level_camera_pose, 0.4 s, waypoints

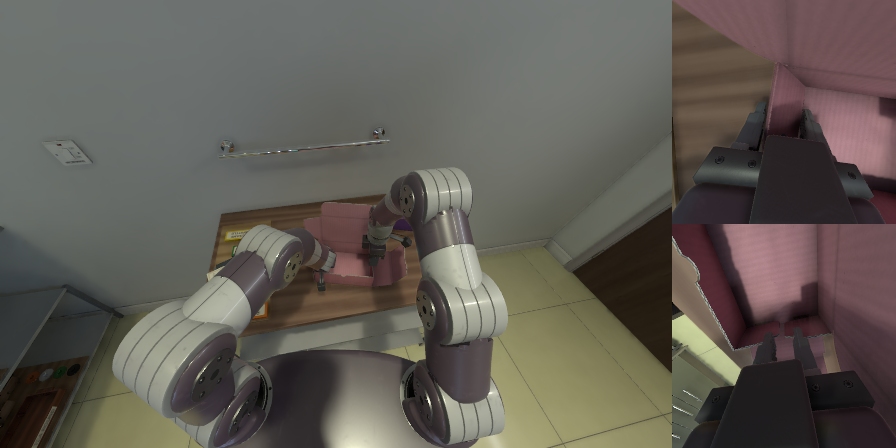R 131 679 446, 0 100 2, 9 -2 100, 27. L -57 723 476, -8 83 55, 98 16 -10, 50. Base. Head 0 48. Camera 753, 0 74 67, 100 0 0
R533670362500600502509498600027 L486681369492583555598516490050 B500500500 E500500

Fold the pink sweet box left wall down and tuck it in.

R533672361500600500509499600029 L486680370491583555598516491050
